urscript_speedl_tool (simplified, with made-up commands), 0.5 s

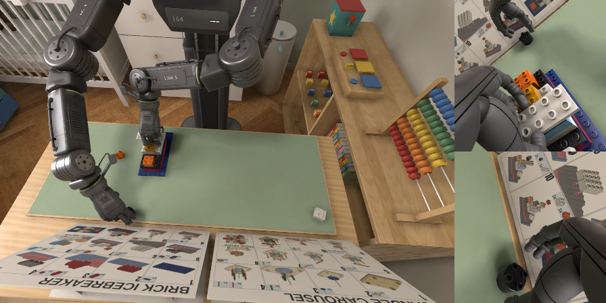R -295 650 172, 0 100 0, 67 1 -74, 56, tips 13 5 104, 20 74 106, 5 74 105, -8 33 55, -18 33 50. L -250 603 414, -6 99 10, 0 -10 100, 18, tips 13 -17 92, 15 -57 90, 5 -38 53, -8 -36 47, -18 -35 43. Base. Camera 700, 2 86 51, 100 -3 0

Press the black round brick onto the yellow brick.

right: speedl(in_tool([0.000, 0.000, 0.000, 0.00, 0.00, 0.00]), a=5)
right: rq_move(76)
right: set_thumb([0.000, 0.000, 0.000])
right: set_index([0.000, 0.000, 0.000])
right: set_middle([0.000, 0.000, 0.000])
right: set_ring([0.000, 0.000, 0.000])
right: set_little([0.000, 0.000, 0.000])
left: speedl(in_tool([-0.001, 0.036, -0.023, 0.17, -0.12, 0.06]), a=5)
left: rq_move(172)
left: set_thumb([-0.001, 0.008, -0.001])
left: set_index([-0.002, -0.013, 0.002])
left: set_middle([0.000, 0.001, 0.009])
left: set_ring([0.000, 0.003, 0.009])
left: set_little([-0.001, 0.002, 0.006])
set_base([0.000, 0.000, 0.000])
